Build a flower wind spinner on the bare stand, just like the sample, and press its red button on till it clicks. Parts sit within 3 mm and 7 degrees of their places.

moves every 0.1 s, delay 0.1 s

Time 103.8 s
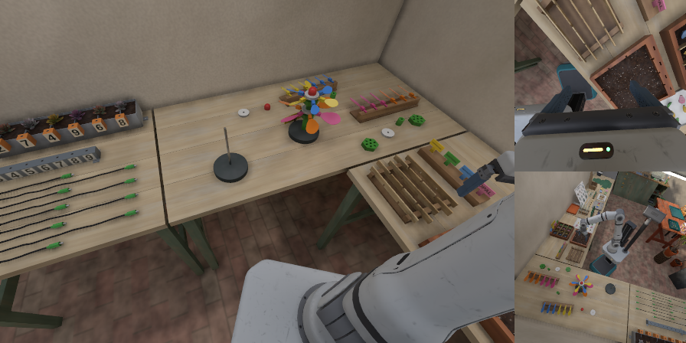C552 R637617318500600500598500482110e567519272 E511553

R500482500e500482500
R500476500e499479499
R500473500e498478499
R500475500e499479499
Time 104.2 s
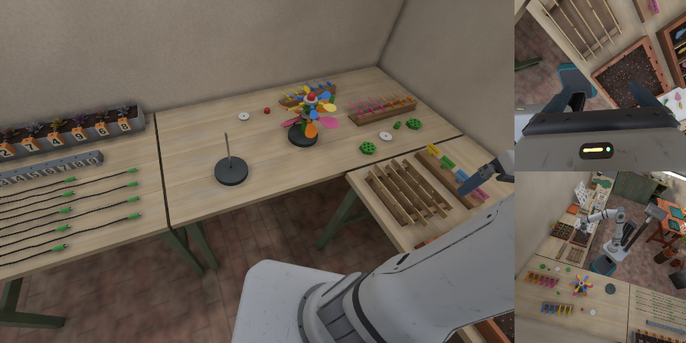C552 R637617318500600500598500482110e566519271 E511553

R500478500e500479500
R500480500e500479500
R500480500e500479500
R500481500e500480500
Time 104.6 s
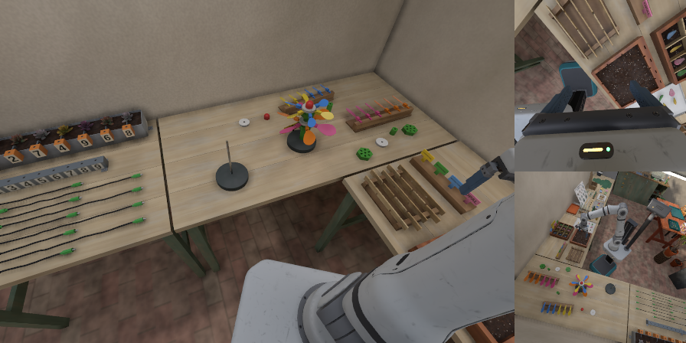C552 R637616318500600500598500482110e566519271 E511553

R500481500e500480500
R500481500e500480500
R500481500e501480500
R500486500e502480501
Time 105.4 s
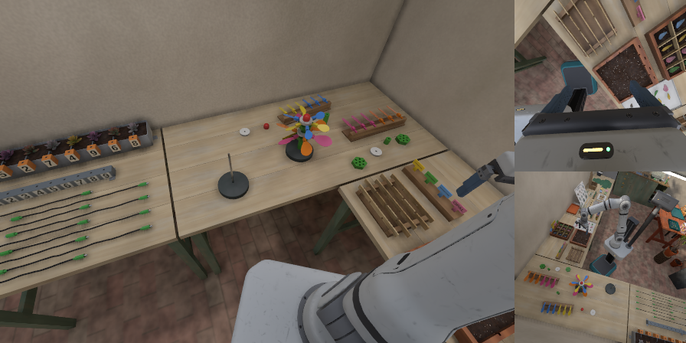C552 R637618318500600500598500482110e567519272 E511553

hold
hold
B500500496
B501500488
B502500475
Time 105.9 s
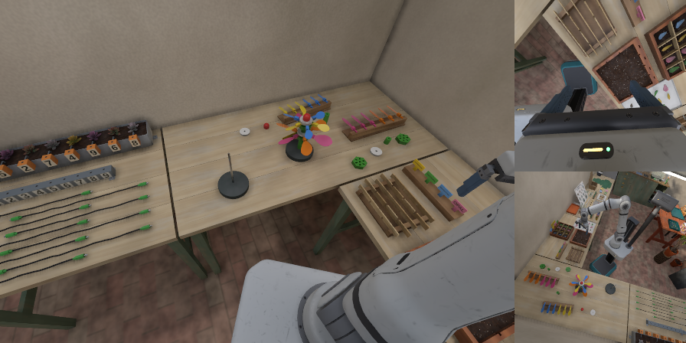C552 R637617318500600500598500482110e567519272 E511553

R500500499 B503500460
B503500445
R501500499 B504499433
B505499422
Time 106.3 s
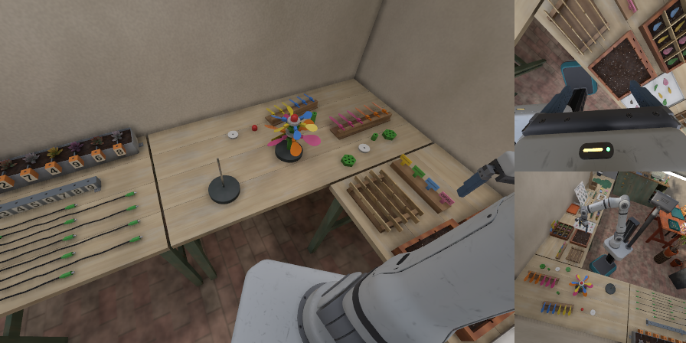C552 R637617317500600500598500482110e566519272 E511553

B506499412
R501500500 B506498403
B506498396
R500500499 B507496392
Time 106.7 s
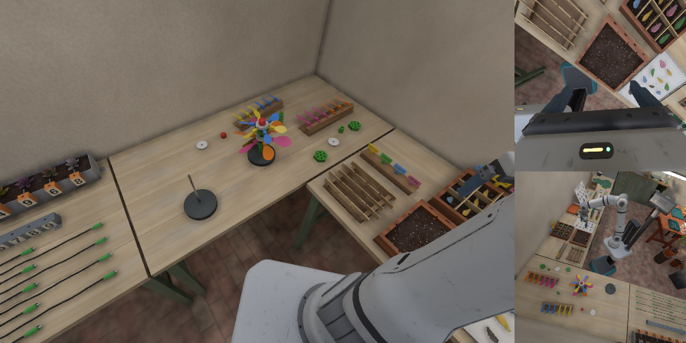C552 R637617317500600500598500482110e566519272 E511553

R501500500500501500500 B507495389
R501500500 B506496389
B505495392
B506491398
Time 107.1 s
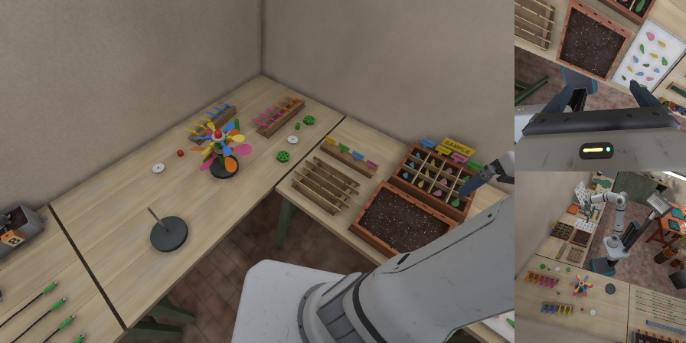C552 R637617317501600500598499481110e567519272 E511553

B505492405
B503494413
B504490422
R501501501 B504488437
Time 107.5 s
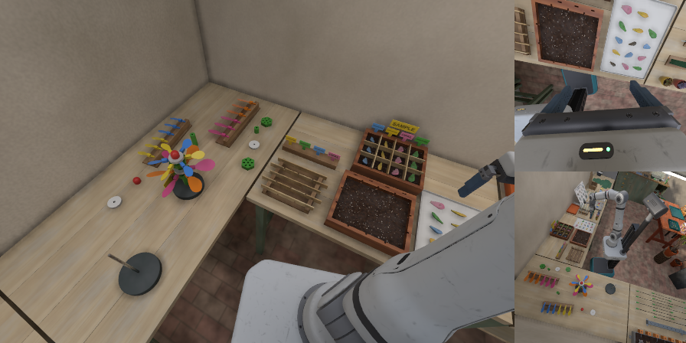C552 R638616317501600500598499481110e567519273 E511553

B500491450
R496498499 B498491458
B498488470
R503502502500499500500 B498488479
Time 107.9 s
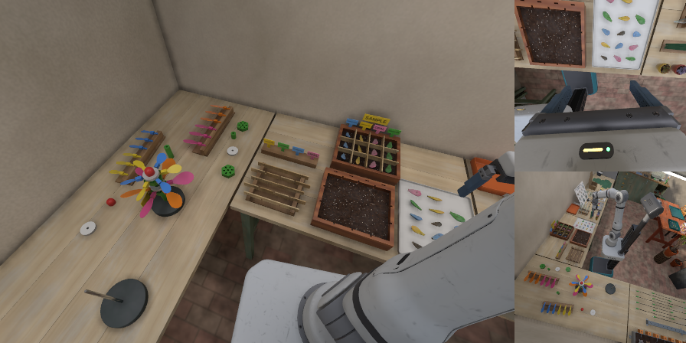C552 R637617317501600500598499481110e568519272 E511553

R500501501 B500488487
R496498500 B508488493
B519488497
R503502503 B528490510
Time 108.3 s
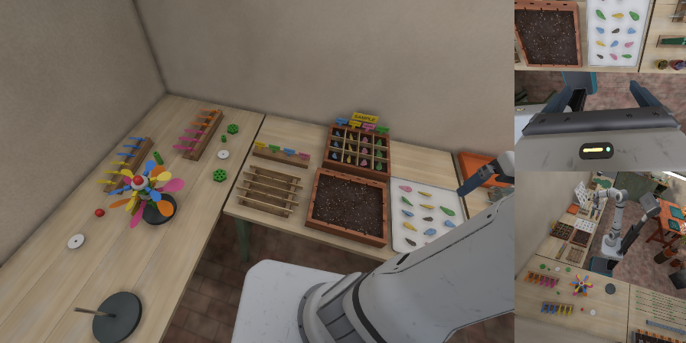C552 R637617318501600500598499482110e567519272 E511553

B535492518
B541493518
B544493518
B544494518
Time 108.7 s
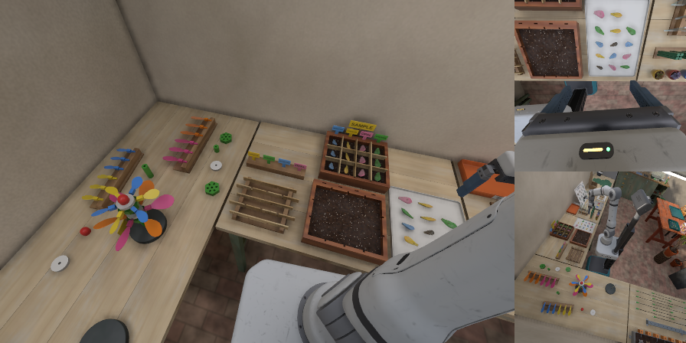C552 R637617318501600500598499482110e566519269 E511553

B542494518
B539495518
B533495518
B524495518
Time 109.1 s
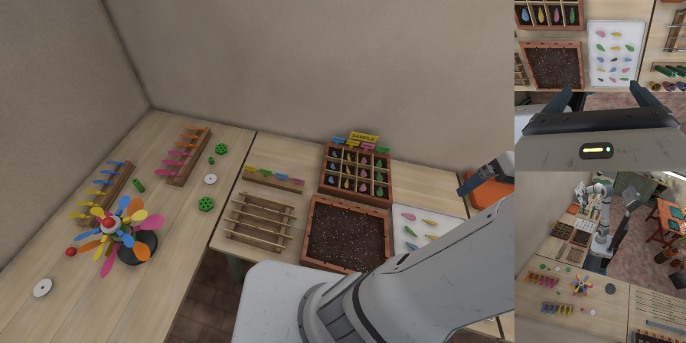C553 R637617317501600500598499482110e566519269 E511553

B515496518
hold
hold
hold
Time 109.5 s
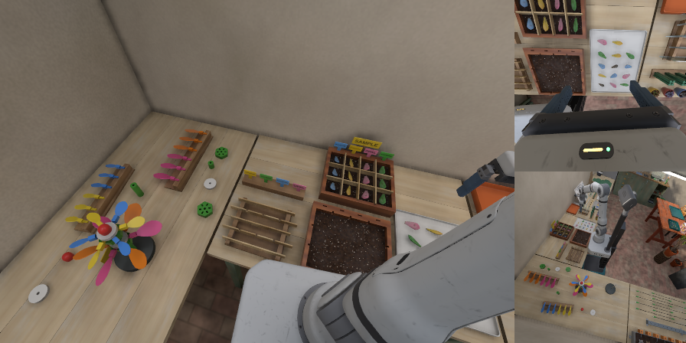C553 R637617317501600500598499482110e567519271 E511553

hold
hold
hold
hold
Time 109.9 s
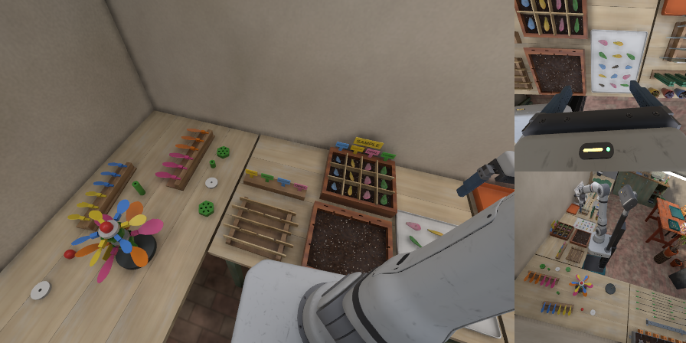C553 R637617317501600500598499482110e567519271 E511553

hold
hold
B500500500
B501500503
B503500511
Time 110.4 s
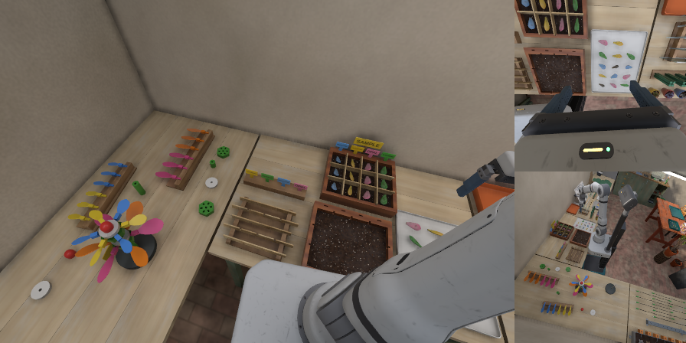C552 R637617318501600500598499482110e567519271 E511553

B505500522
B507500536
R499500501 B509500550
B512501564
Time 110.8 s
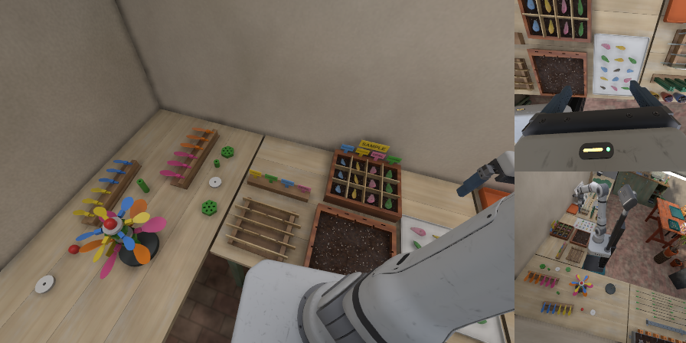C552 R637617318501600500598499482110e567519271 E511553

B515502577
B517502589
R500500501 B518502599
B519503606
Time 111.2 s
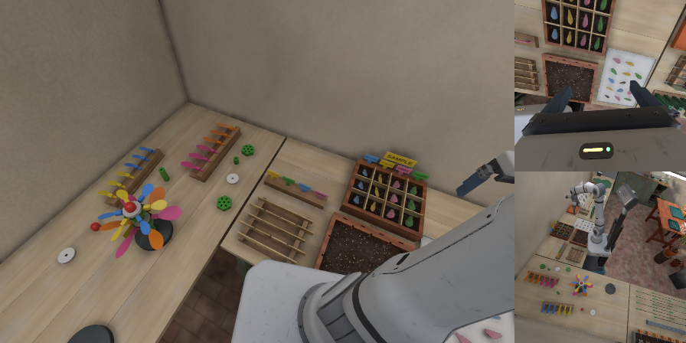C552 R636617318501600500598499482110e567519270 E511553

R499500501 B520504612
R499500500500499500500 B521505617
B522507619
B522508618
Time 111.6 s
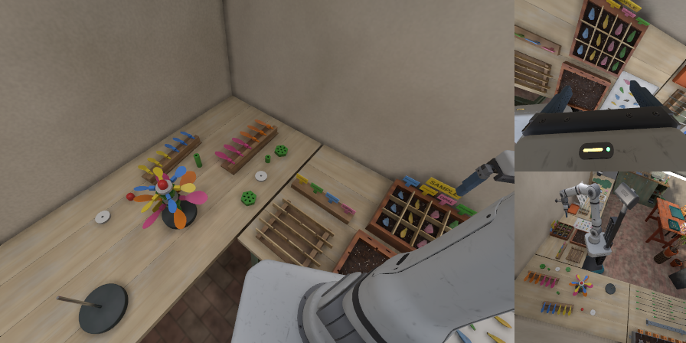C552 R636617318500600500598500483110e567519270 E511553

B519507615
B520510606
B522515586
B517510572
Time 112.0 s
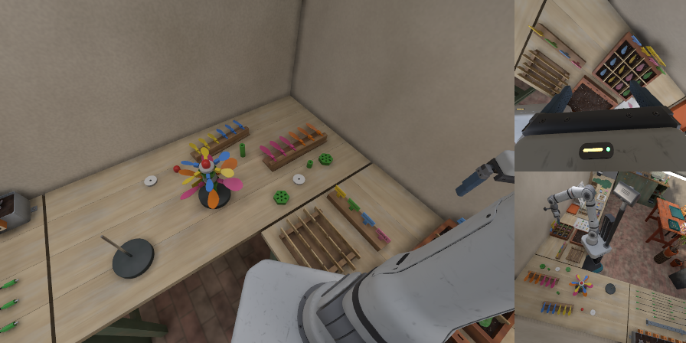C552 R636617318500600500598500483110e567519270 E511553

R504500495 B513509565
B514515546
B512516537
R498500502500501500500 B508514532
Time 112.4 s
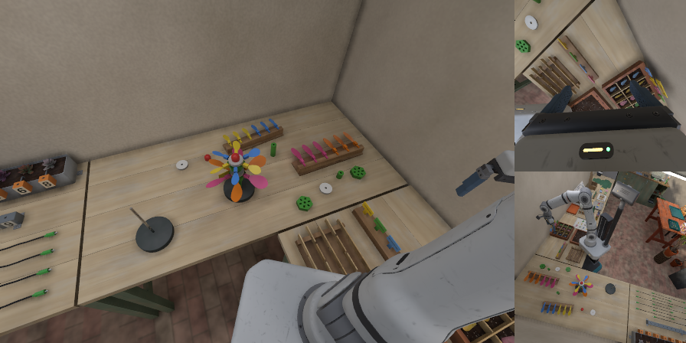C553 R637617318501600500598499483110e567519270 E511553

B506515527
B504517518
B500517511
R502500498
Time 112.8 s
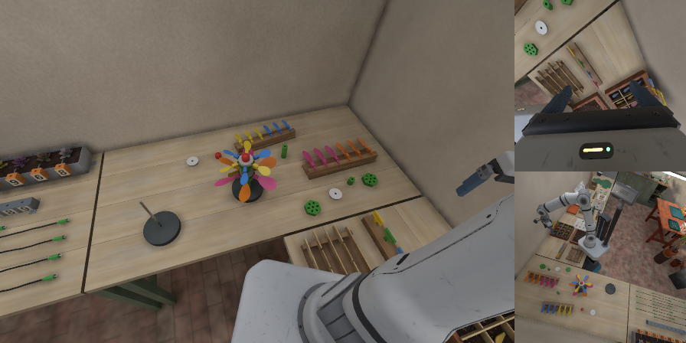C553 R637617317501600500598499482110e567519270 E511553

hold
R499500501
hold
hold
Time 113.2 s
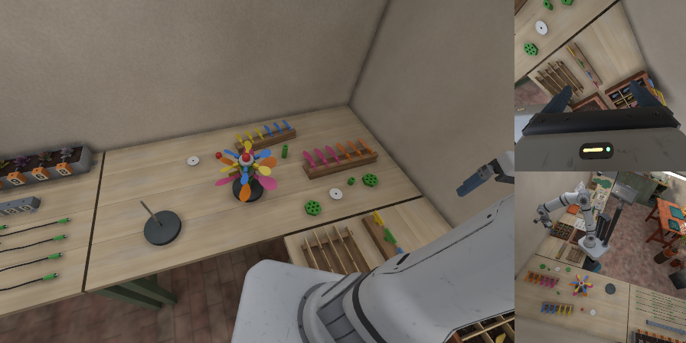C553 R637617318500600500598500482110e567519271 E511553

hold
hold
hold
hold
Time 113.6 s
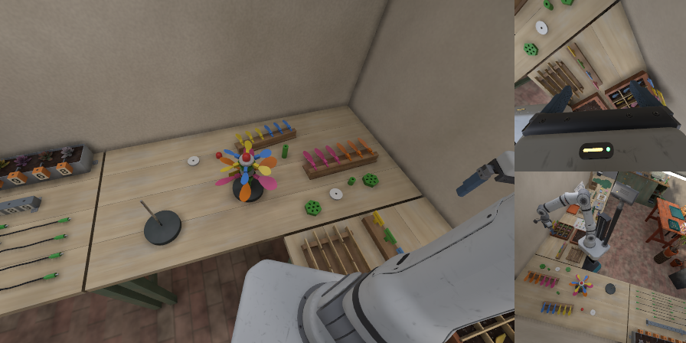C553 R637617318500600500598500482110e567519271 E511553

R491500508499501500460 B500500500
R481502518497503501460
R470507530496505501460
R464512536495506501460
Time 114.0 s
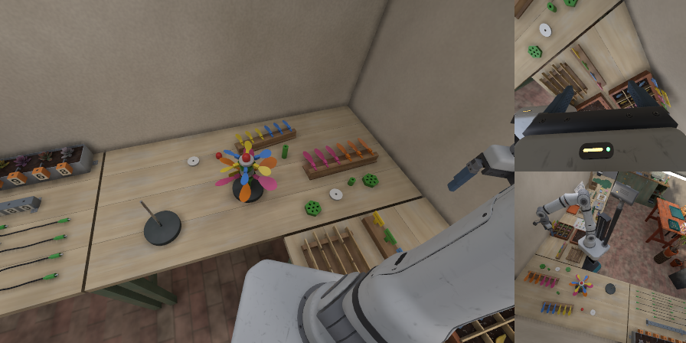C552 R631618323500600497598500479098e566519273 E511553

R459516539494506502460
R458518540494507502460
R458518540495507502465
R457517540495507503500
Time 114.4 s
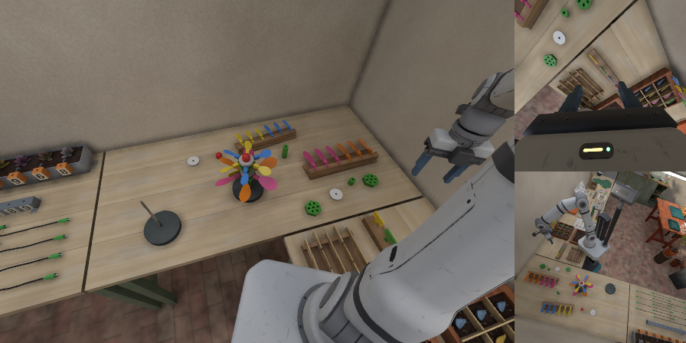C553 R613625339498599489595499469062e565520281 E511553

R457518541495507503500
R458519541495507503500
R458519541495507503500
R457518540495507503500
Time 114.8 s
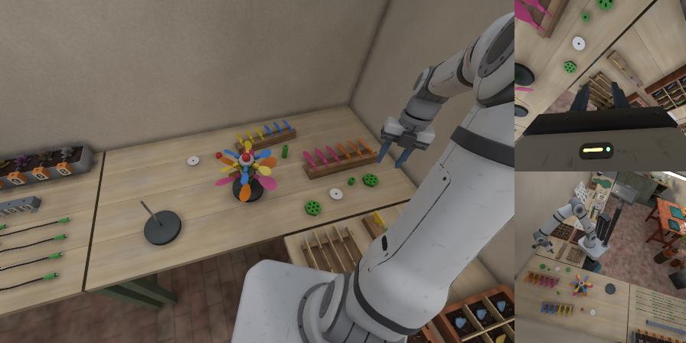C553 R595633357493598481591499459041e565525295 E511553

R457519541495507503500
R457519541495507504500
R458519541495507504500
R458518541495507504500
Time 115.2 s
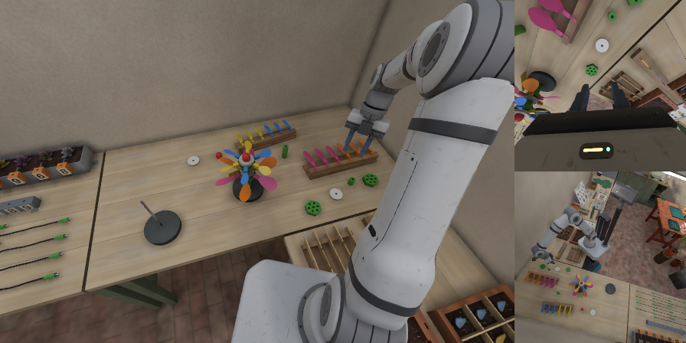C553 R576641374486596474587499450041e562534312 E511553

R457519541496507504500
R457519541496507504500
R458519541496507504500
R459520541496507504500
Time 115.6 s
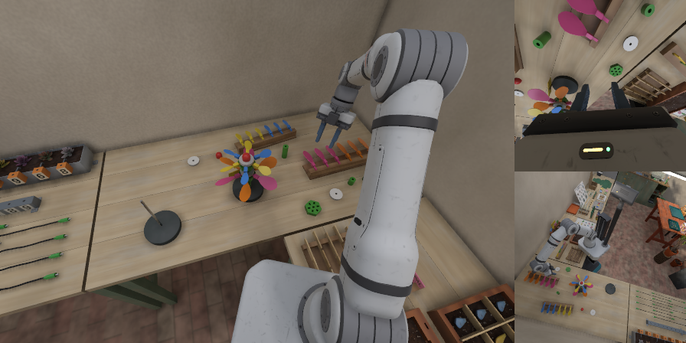C552 R555650394478592468581499441041e556550333 E511553

R459523541496507505500
R460527539496507505500
R463532536497506504500
R467536532497505503500
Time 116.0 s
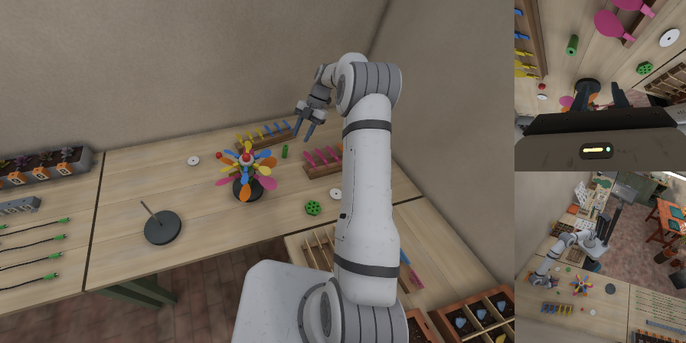C553 R537662410470588465575499433041e550571347 E511553

R476537524498504503500
R486535516499503503500
R494527508
R498519503
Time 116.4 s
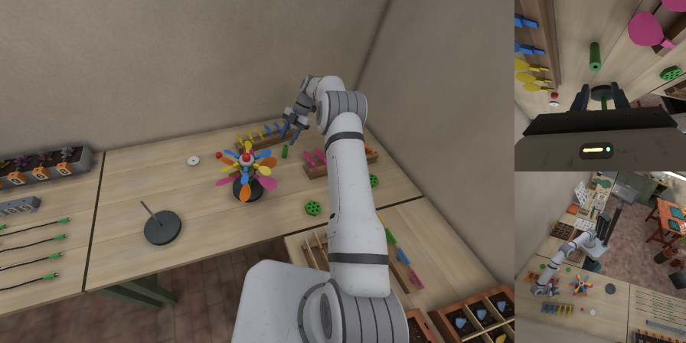C553 R529675417466586463572499431041e547586353 E511553

R500509501
hold
hold
hold
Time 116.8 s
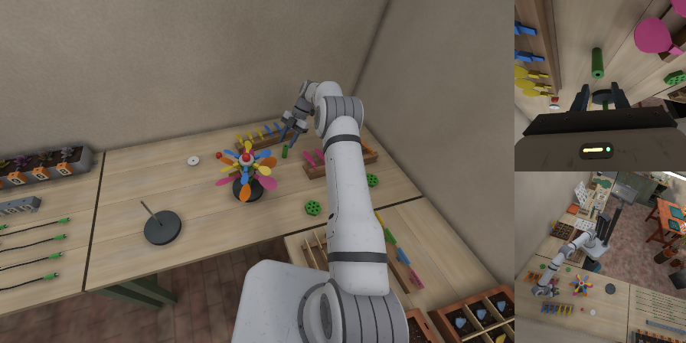C553 R529679418465586464572500430041e547590354 E511553

hold
R501508502
R502516505
R502521504
R501521501
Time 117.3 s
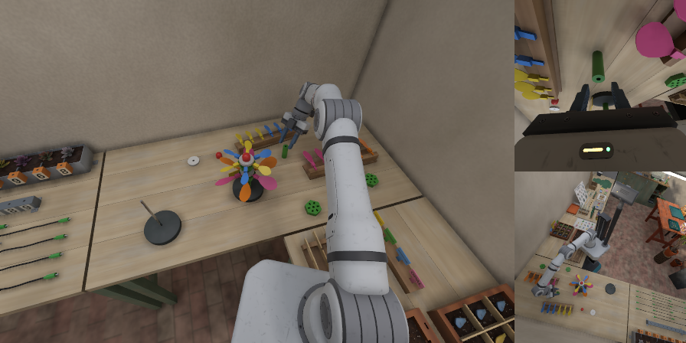C552 R530682419465587464572500430041e548594355 E511553

R500518499
R499515500
R500509500
hold
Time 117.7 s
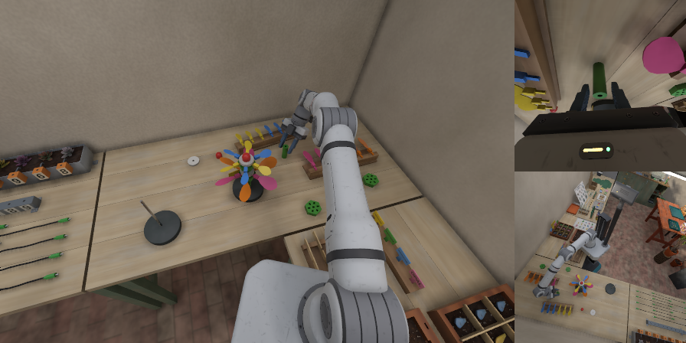C552 R530690419465586464572500430041e548600356 E511553

hold
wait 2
R500500500500500500477
hold
hold
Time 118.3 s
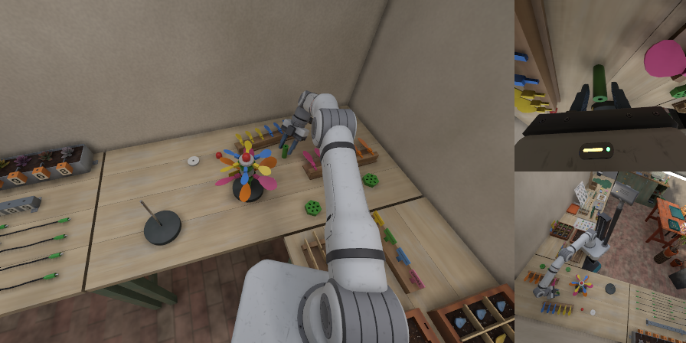C552 R530691419465587464572500430041e548601356 E511553

hold
hold
hold
hold
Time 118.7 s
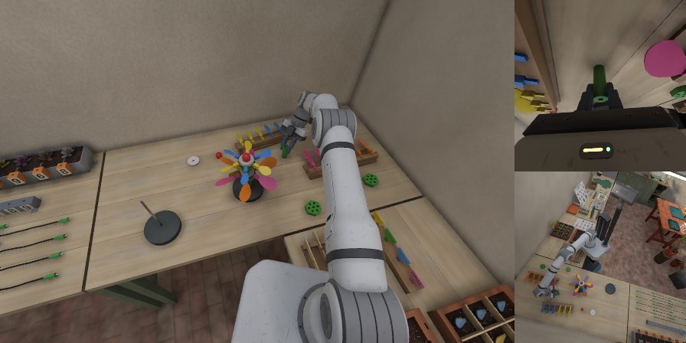C553 R530691419465587464572500430024e548601356 E511553

R499499500500500500492
R499492500
R500480500
R500464500
R500449499
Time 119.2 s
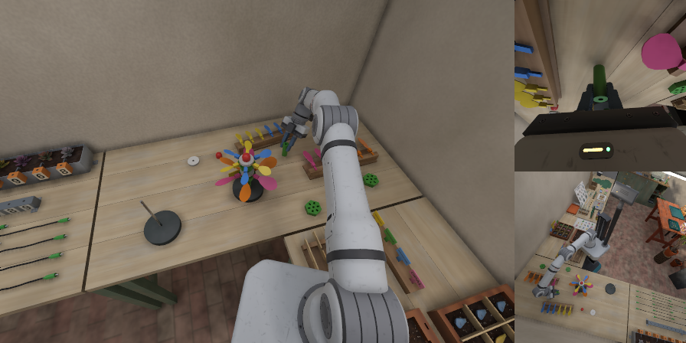C553 R530685419465587464572500430023e548598356 E511553

R497440498
R493437495500499500500
R487440491500497500500
R479444485499496500500
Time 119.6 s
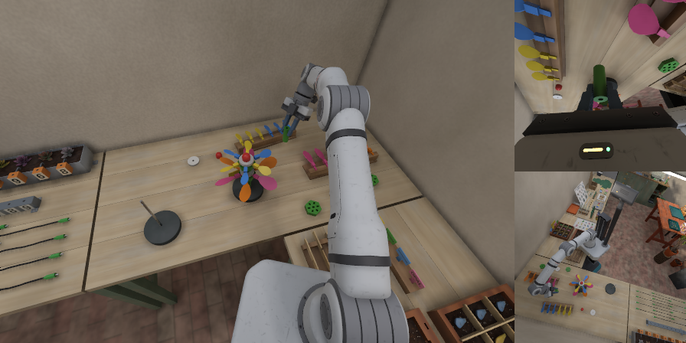C553 R528660418466587464572500431023e547582351 E511553

R470451479499494500500
R461460473500492500500
R455470468500491500500
R452480465499491500500
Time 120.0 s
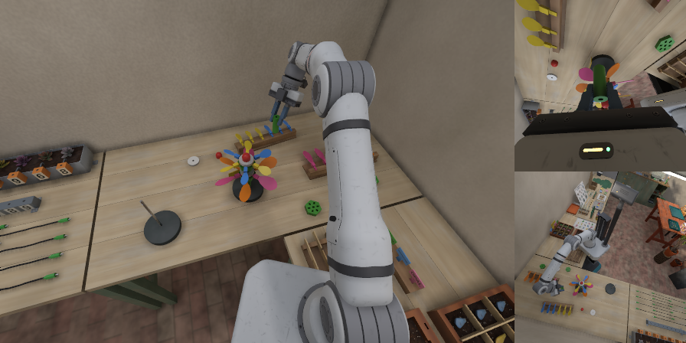C553 R514640408470587461579500439023e540565343 E511553

R450489465499491500500
R449494465500490500500
R449496463500490501500
R449497463500490501500
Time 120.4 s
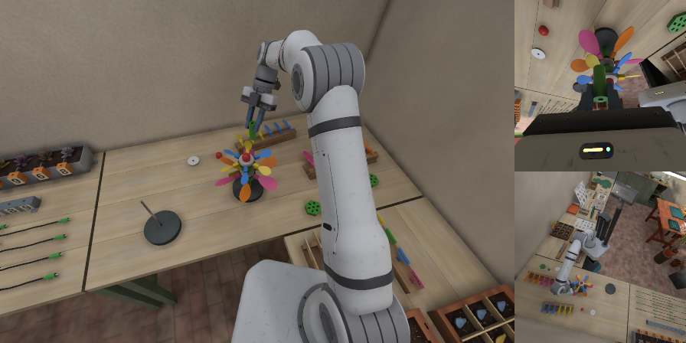C553 R492636392476587457587499451023e528554334 E511553

R449497464500490500500
R449497464500490500500
R449497464499490500500
R449497464499491500500
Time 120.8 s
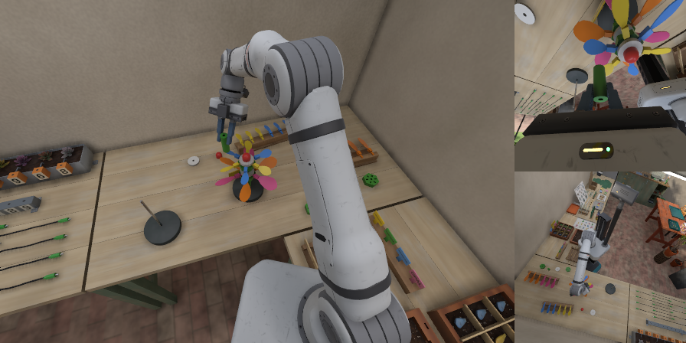C552 R470635376483587453593499465023e516548326 E511553

R449498465500491500500
R449498464500490501500
R449497464500490501500
R449497464500490500500
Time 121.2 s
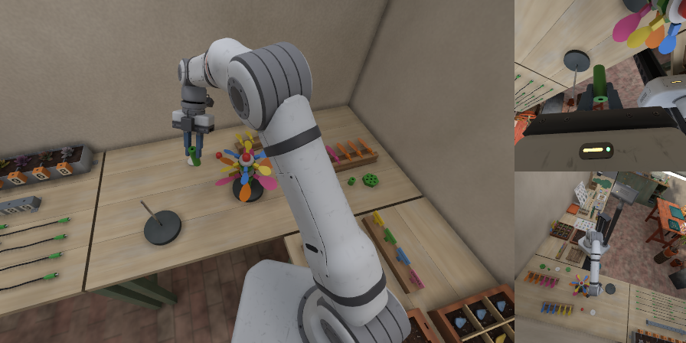C552 R448634360490587451598499479023e504548319 E511553

R450498464500491500500
R450499464499491501500
R454499468499491501500
R460500473500492500500
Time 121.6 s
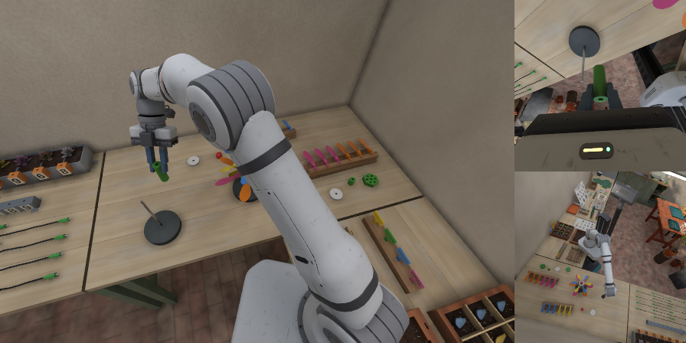C552 R426633344497586450600499493023e492551312 E511553

R470501479500494500500
R480503485
R490503492500498501500
hold
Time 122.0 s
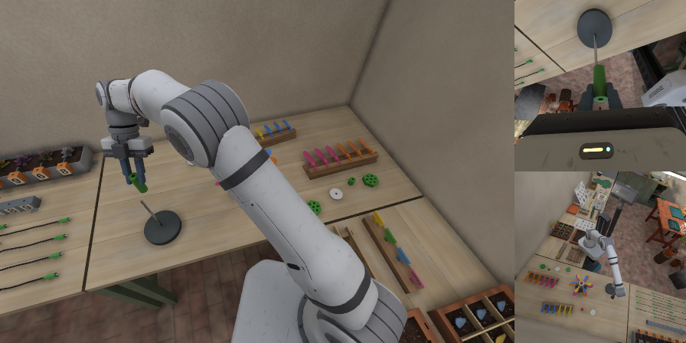C552 R415634336501587450600499500023e483556309 E511553

R499500500500500500500
hold
R500500500
hold
hold
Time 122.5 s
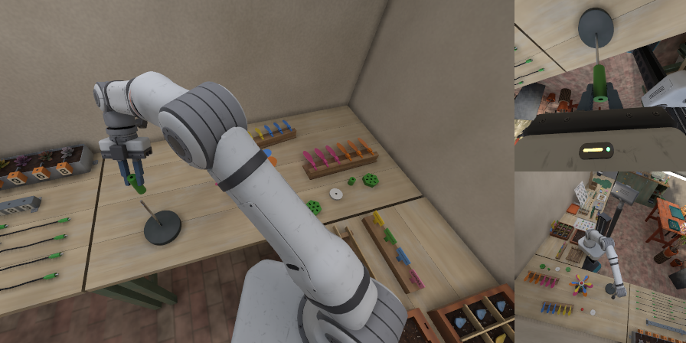C552 R414634335501587450600499501023e482557308 E511553

R499502492
R498504486
R498506485
R499507489
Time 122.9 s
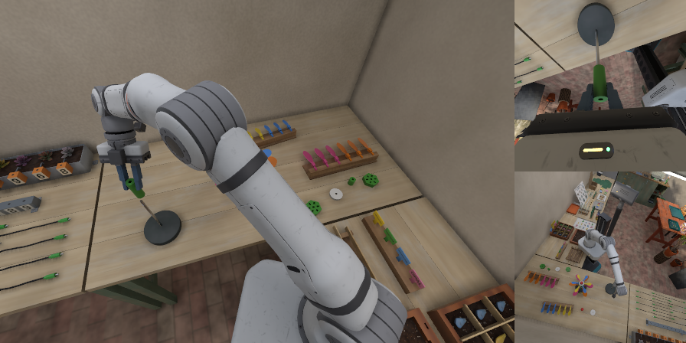C552 R414635332501587450600500501023e482555307 E511553

R499507495
R499508498
R500510500
R500513500
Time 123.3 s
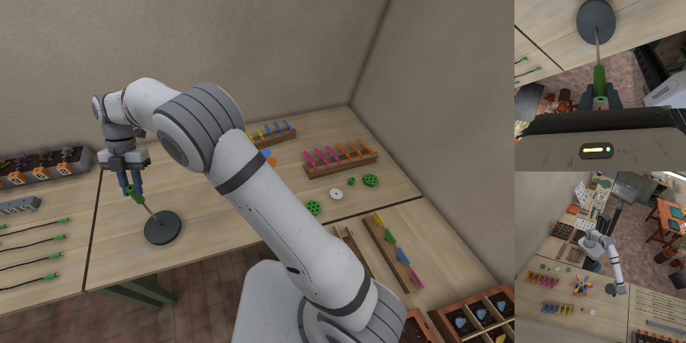C552 R413639330501587450600500501023e481555306 E511553

R500521500
R500531500
R501537500
R501540500
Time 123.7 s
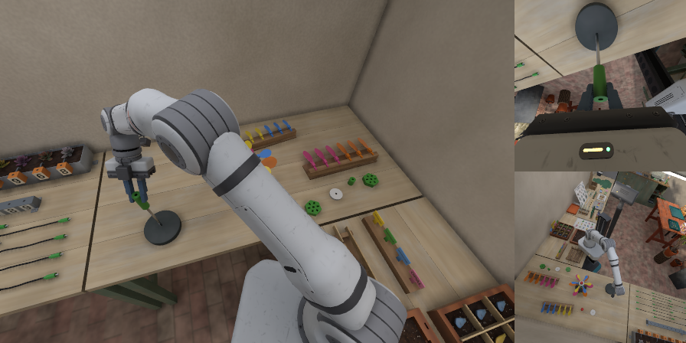C552 R413650330501586450600499501023e479559307 E511553

R501541500
R501541500
R501541500
R501540499
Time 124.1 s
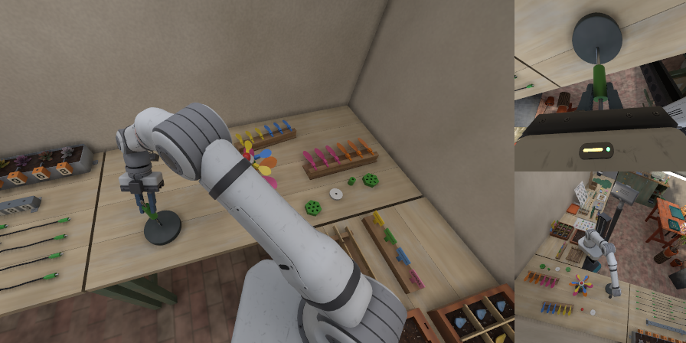C552 R413668330501586450600500501023e476567311 E511553

R501534499
R501527500
R501519500
R501513500
